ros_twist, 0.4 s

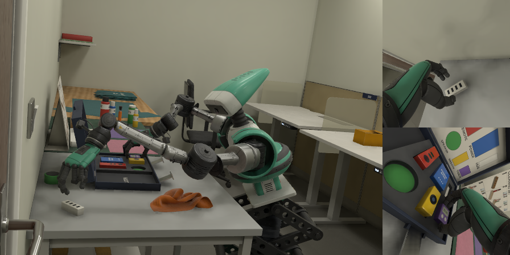R 588 -26 36, 18 -38 -91, 97 24 9, 49, tips 13 15 124, 24 79 125, 6 80 126, -10 42 57, -22 41 51. L 722 549 77, 0 -1 -100, -60 -80 1, 49, tips 15 -15 124, 24 -79 125, 6 -78 125, -9 -40 66, -21 -39 60. Base. Camera 455 1794 541, -5 -98 -19, -99 3 12

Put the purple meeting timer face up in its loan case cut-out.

right_twist: {linear: {x: -0.003, y: -0.021, z: 0.077}, angular: {x: 0.02, y: 0.00, z: 0.00}}
right_gripper: {position: 0.054}
right_thumb: {thumb_x: 0.005, thumb_y: -0.001, thumb_z: 0.001}
right_index: {index_x: 0.000, index_y: -0.004, index_z: 0.000}
right_middle: {middle_x: 0.000, middle_y: -0.003, middle_z: -0.002}
right_ring: {ring_x: 0.000, ring_y: 0.000, ring_z: 0.011}
right_little: {little_x: 0.002, little_y: -0.004, little_z: 0.016}
left_twist: {linear: {x: 0.000, y: 0.000, z: 0.000}, angular: {x: 0.00, y: 0.00, z: 0.00}}
left_gripper: {position: 0.048}
left_thumb: {thumb_x: 0.000, thumb_y: 0.000, thumb_z: 0.000}
left_index: {index_x: 0.000, index_y: 0.000, index_z: 0.000}
left_middle: {middle_x: 0.000, middle_y: 0.000, middle_z: 0.000}
left_ring: {ring_x: 0.000, ring_y: 0.000, ring_z: 0.000}
left_little: {little_x: 0.000, little_y: 0.000, little_z: 0.000}
cmd_vel: {linear: {x: 0.000, y: 0.000}, angular: {z: 0.000}}
